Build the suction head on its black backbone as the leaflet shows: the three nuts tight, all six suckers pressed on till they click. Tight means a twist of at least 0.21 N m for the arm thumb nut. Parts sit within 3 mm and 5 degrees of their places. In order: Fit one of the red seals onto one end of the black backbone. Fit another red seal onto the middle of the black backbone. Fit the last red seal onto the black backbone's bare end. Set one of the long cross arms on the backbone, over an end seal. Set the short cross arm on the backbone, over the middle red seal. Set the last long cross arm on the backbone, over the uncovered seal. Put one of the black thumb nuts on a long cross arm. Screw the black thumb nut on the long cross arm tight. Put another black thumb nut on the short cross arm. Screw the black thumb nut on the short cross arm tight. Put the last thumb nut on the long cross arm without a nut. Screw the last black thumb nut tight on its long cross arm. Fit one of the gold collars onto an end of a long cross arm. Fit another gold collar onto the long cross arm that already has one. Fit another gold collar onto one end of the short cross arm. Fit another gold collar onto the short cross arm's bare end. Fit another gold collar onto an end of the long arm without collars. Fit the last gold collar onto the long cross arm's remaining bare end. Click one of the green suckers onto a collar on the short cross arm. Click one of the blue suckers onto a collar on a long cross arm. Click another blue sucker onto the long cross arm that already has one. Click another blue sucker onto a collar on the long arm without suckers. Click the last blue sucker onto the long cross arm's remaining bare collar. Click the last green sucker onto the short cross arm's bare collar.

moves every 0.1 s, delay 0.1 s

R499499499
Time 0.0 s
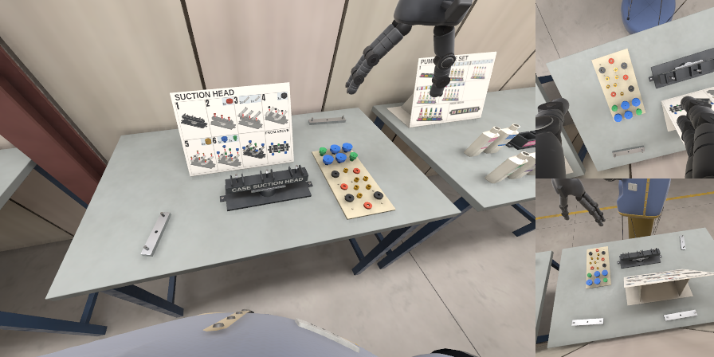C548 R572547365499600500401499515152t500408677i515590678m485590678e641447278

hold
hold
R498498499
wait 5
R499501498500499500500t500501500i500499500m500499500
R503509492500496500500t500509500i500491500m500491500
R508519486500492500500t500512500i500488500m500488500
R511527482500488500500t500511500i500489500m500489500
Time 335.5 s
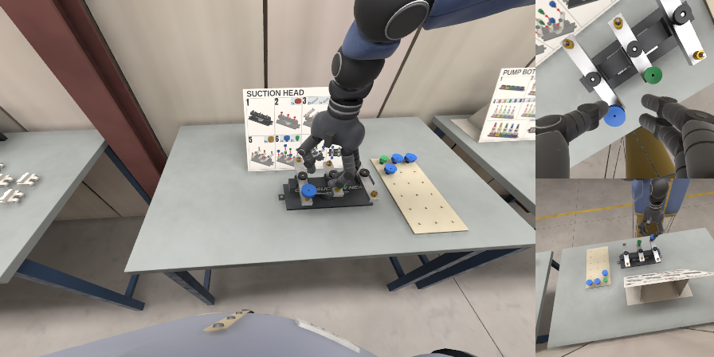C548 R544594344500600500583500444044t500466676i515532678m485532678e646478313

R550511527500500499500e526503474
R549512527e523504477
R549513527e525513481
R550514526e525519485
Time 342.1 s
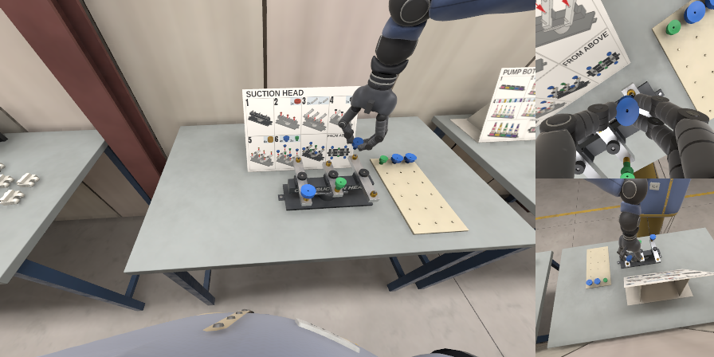C548 R566598380501600500583499445018t500481675i515521677m485520677e647483315

R436500494t500519493i500483494m500485495e465498531
R437501494e464499530
R440501495e463499528
R444503495e465501526
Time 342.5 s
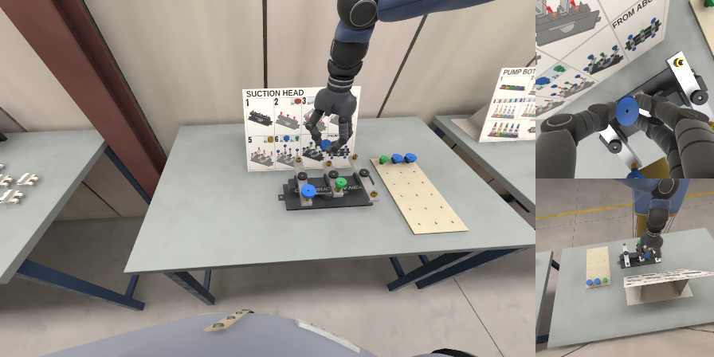C548 R541599377501600500583499445018t500481675i515521677m485520677e631481328

R456505496
R469506497
R485504498
R495501498
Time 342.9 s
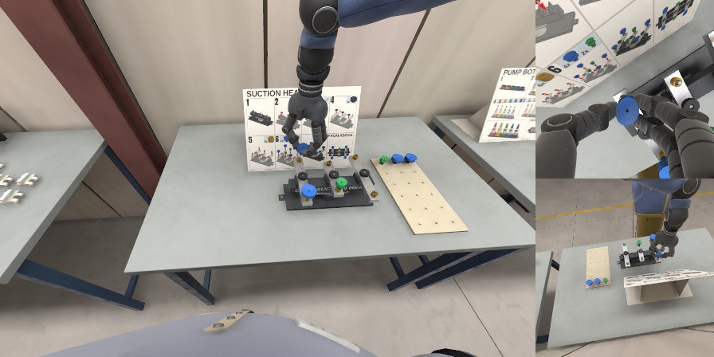C548 R527601376501600500583499445017t500481675i515521677m485520677e621481334

hold
hold
R498500499
R498501499
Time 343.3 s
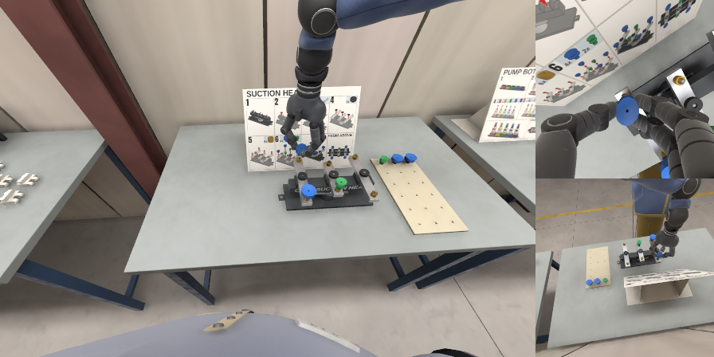C548 R527601376500600500583500445017t500481675i515521677m485520677e621482335

R498502499
R498502499
R498503499
R498504499
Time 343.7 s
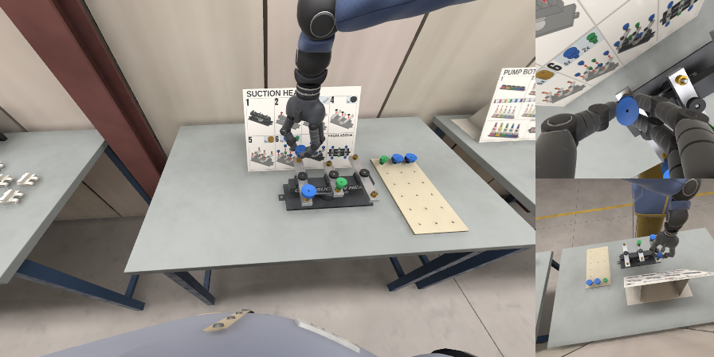C548 R527603376500600500583500445017t500481675i515521677m485520677e621483335

R499504499
R499504499
R499504499
R499505499
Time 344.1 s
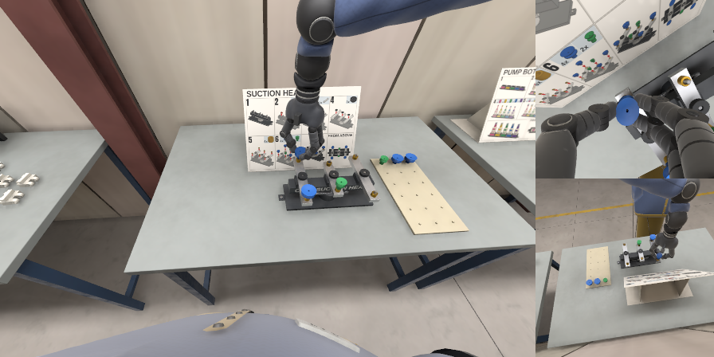C548 R527605376500600500583500445018t500481675i515521677m485520677e621484336

hold
hold
R499498499
R499491498
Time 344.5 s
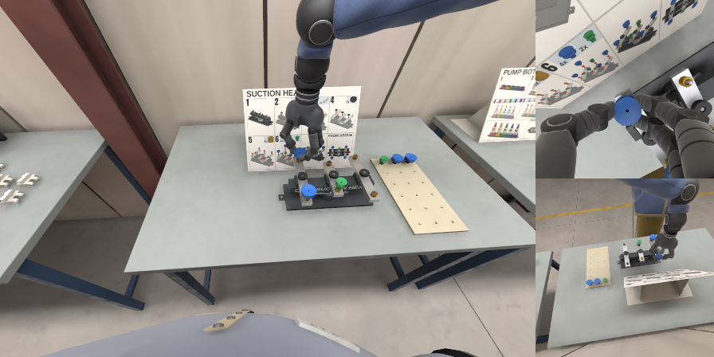C548 R527605376500600500583500445020t500479676i515522677m485521677e621484336

R498488498
R498487499t500521490m500483493
R499491500
R499496500
